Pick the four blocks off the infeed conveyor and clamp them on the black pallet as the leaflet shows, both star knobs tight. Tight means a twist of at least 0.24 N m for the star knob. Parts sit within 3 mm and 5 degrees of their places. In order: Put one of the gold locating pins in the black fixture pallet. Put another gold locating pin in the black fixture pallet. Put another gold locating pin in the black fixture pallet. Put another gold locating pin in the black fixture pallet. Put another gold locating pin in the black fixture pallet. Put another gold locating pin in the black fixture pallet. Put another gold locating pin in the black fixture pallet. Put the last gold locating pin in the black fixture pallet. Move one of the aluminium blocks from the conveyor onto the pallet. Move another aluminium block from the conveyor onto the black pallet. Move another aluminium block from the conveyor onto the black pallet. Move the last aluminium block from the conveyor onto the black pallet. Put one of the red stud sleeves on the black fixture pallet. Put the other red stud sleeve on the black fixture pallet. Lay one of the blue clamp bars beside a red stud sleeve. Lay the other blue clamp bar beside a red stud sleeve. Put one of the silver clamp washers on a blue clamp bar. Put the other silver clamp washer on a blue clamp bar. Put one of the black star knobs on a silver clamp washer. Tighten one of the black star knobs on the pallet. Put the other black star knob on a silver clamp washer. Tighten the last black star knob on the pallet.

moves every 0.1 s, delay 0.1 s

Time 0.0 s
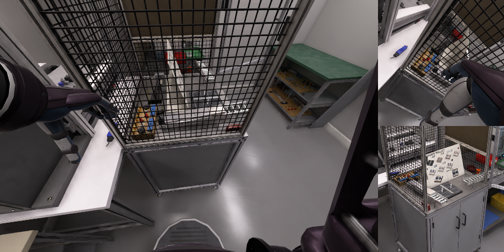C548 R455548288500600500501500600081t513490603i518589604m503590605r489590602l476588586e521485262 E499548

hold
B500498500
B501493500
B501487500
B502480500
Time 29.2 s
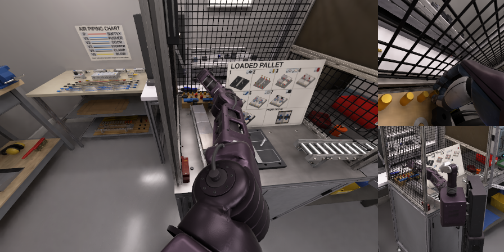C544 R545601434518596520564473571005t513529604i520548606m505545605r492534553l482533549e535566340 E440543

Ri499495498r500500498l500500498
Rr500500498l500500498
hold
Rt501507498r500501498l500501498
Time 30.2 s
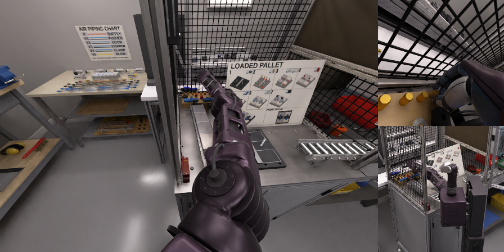C544 R545601434518596520564473571005t512528605i520547605m505545605r492535549l482534544e535565340 E440543

R499498498i499495498l500500499
R499489497r499501499
R497479496m500497499r499500499l500501499
R488476493499497500500
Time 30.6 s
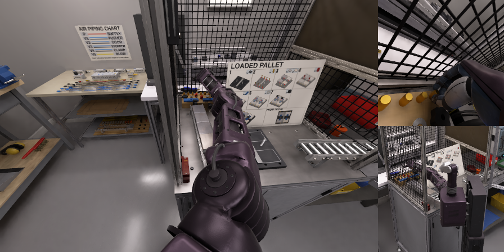C544 R545598433518596520564473571004t512529604i520548605m505545605r491536548l482535543e536564340 E440543

R480478491499492500500
R479485488498487501500
R481493486497484501500
R481496485497482501500
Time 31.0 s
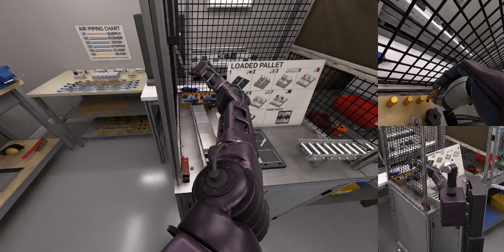C544 R538590431516597521556474579004t512529604i520548605m506545605r491536547l481535543e541562338 E440543

R481496485497482501500
R481495485496482502500
R481496485496482502500
R481496485497482501500
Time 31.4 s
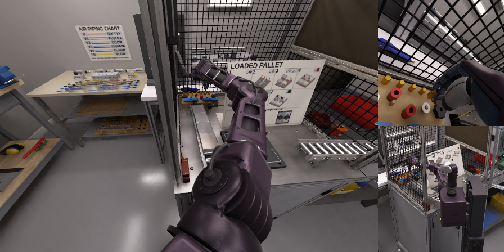C544 R528588424508598519531479593004t512529604i520548605m506545605r491536547l481535543e552554334 E440543

R481496485497481501500
R482496484497481501500e512493493
R484496481497482501500t502508497
R487496477497482501500
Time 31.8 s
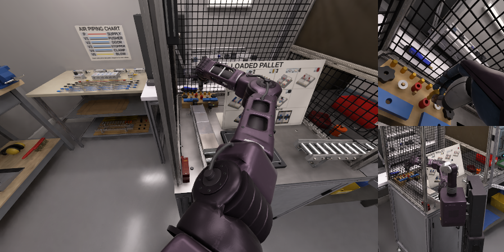C544 R520587418502599517504483598004t512529604i520548605m506545605r491536547l481535543e558550330 E440543

R490496473498482501500
R494496466498482501500
R498497460499482501500
R502498456499482500500
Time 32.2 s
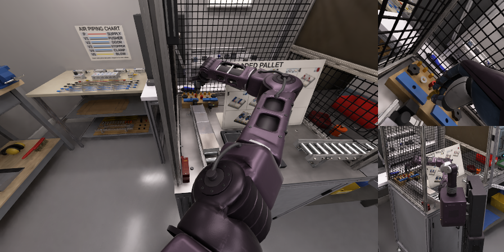C544 R516586407498599514481486597004t513529604i520548605m506544605r491536547l481535543e564544325 E440543

R505498453499481500500
R507498454499481501500
R508499456499482500500
R508500458499482500500
